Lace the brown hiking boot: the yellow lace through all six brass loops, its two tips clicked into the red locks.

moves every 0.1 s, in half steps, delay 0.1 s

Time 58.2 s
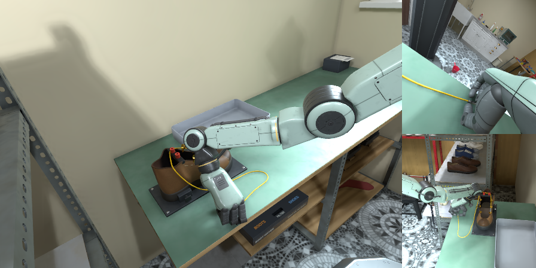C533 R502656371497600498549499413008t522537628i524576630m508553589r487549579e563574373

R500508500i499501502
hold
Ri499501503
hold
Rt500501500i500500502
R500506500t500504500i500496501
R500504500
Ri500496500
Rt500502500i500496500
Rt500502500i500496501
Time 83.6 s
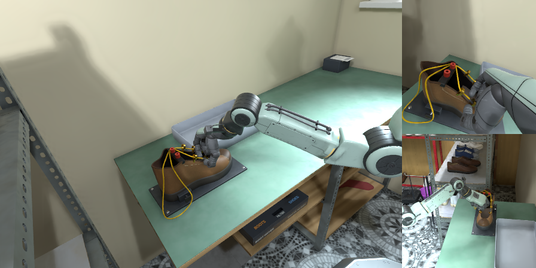C533 R485629406472594484454502589011t522535629i523578631m508552590r487548580e597601365

R517514511493502509500
R512508508495502508500
R505504502
hold
R500500500
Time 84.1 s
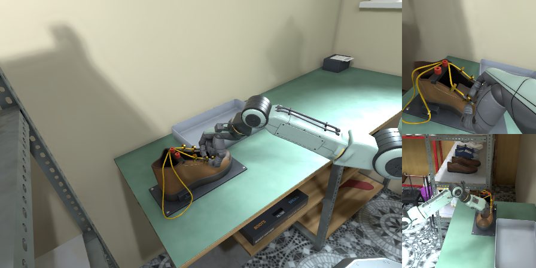C533 R488631408464591479455502589011t522535629i523578631m508552590r487548580e603603365

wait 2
R501498502t500502500i500497500
Rt500505500i500495500
Rt500504500i501495500
Ri501495500
R498500501t500501500i501495500
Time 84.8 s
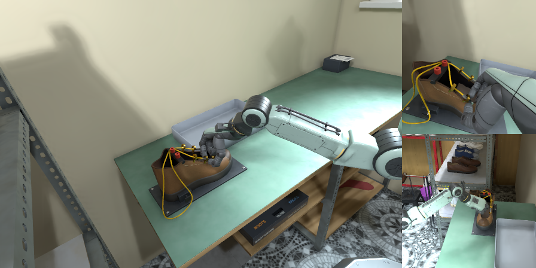C533 R488631408464591480455502589005t522539629i524574631m508552590r487548580e603603365

Rt500501500i500495500
Rt500502500i500495500
Rt500504500i500495500
Rt500499500i500497500
Rt501502498i501497498m500500499r500500499
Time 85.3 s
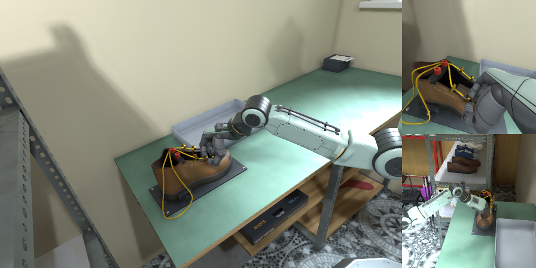C533 R488631408464591480455502589000t522541629i524567631m508552590r487548580e603603365

R501502497t501505497i501495496m500500496r500500496
Rt501507496i501493495
R502500499501496497500i501493496m500500496r500500496
R503498501503494497500t501506498i501492496m500500496r500500497
R505496507504490494500i501494498m500500496r500500497
